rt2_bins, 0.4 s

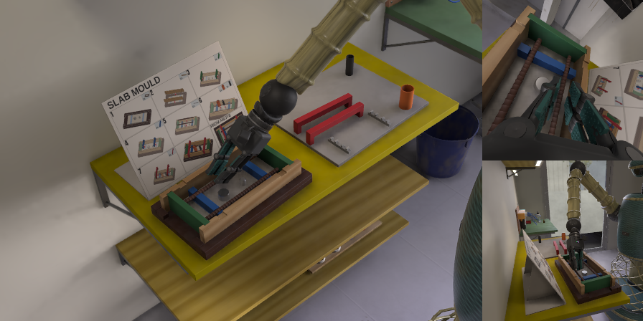R 739 174 72, 30 64 -71, 95 -14 28, 20. Base. Camera -64 958 1141, 50 -54 -68, -77 -63 -7

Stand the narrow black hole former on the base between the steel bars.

0 126 117 162 128 129 119 210 128 128 128
